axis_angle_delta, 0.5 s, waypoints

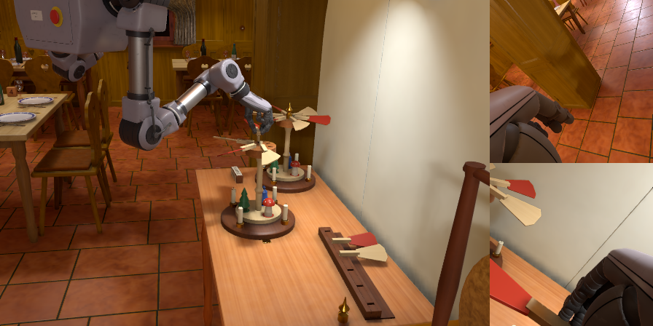R 405 -330 1135, 9 0 -100, 73 -68 7, 7, tips 15 35 124, 21 56 126, 5 56 125, -12 43 55, -28 40 51. L 593 425 1247, 0 0 -100, -100 0 0, 96, tips 15 12 123, 26 -105 124, 5 -106 125, -16 -106 122, -40 -102 103. Base. Camera -740 -1064 1526, 77 53 -35, 57 -82 3

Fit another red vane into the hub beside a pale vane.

right position: 0.1 -0.2 -0.8; rotation: 0.61 -0.08 0.79 0.8; gripper: 0.0; thumb: 0.4 3.2 -1.6; index: -0.2 -2.0 -0.9; middle: 0.0 -1.5 -0.9; ring: 0.0 -0.1 0.1; little: 0.0 0.0 0.0
left position: 0.0 0.0 0.0
base: 0.0 0.0 0.0
